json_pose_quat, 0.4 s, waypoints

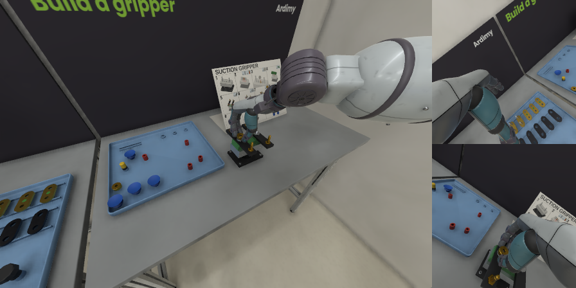R 604 -212 126, 4 2 -100, 96 27 5, 18, tips 21 39 153, 34 77 155, 9 77 154. L 505 547 357, 0 0 -100, -100 0 0, 119, tips 21 14 152, 30 -130 154, 6 -130 154. Base. Head -15 42. Camera 238 -22 440, 72 -19 -67, -26 -97 0
{"right": {"position": [0.604, -0.212, 0.126], "rotation": [0.011, 0.604, 0.797, 0.021], "gripper": 0.018, "thumb": [0.021, 0.039, 0.153], "index": [0.034, 0.077, 0.155], "middle": [0.009, 0.077, 0.154]}, "left": {"position": [0.505, 0.547, 0.357], "rotation": [0.001, -0.707, 0.707, -0.001], "gripper": 0.119, "thumb": [0.021, 0.014, 0.152], "index": [0.030, -0.130, 0.154], "middle": [0.006, -0.130, 0.154]}, "base": [0.000, 0.000, 0.000], "head": [-0.260, 0.728]}

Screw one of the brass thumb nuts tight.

{"right": {"position": [0.605, -0.210, 0.126], "rotation": [0.016, 0.850, 0.527, 0.014], "gripper": 0.003, "thumb": [0.023, 0.054, 0.149], "index": [0.033, 0.069, 0.153], "middle": [0.009, 0.069, 0.151]}, "left": {"rotation": [0.000, -0.707, 0.707, 0.000]}, "head": [-0.258, 0.727]}
